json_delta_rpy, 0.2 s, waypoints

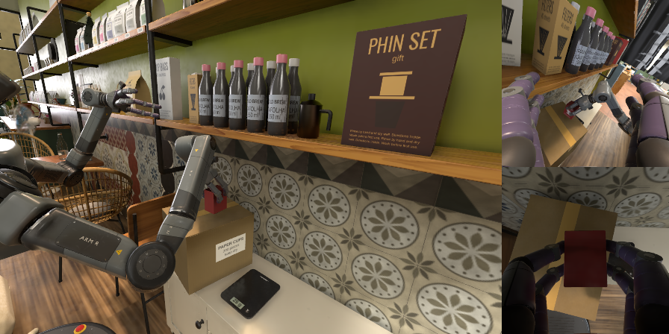R 684 -229 397, 49 3 -87, 6 -100 0, 54, tips 22 -36 176, 22 37 176, -22 37 176, -22 -37 175. L 555 79 769, 49 -87 -7, -80 -48 36, 151, tips 22 88 176, 22 -88 176, -22 -88 176, -22 88 176. Camera 85 -943 789, 73 63 -27, 66 -75 3

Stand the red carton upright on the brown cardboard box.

{"right": {"position": {"x": -3.7, "y": 34.6, "z": -13.3}, "rotation": {"roll": 0.4, "pitch": 0.0, "yaw": 0.2}, "grip": 0.26, "thumb": {"thumb_x": 0.0, "thumb_y": 13.7, "thumb_z": -3.1}, "index": {"index_x": 0.0, "index_y": -22.1, "index_z": -5.9}, "middle": {"middle_x": 0.0, "middle_y": -22.1, "middle_z": -5.8}, "ring": {"ring_x": 0.0, "ring_y": 21.4, "ring_z": -5.7}}}
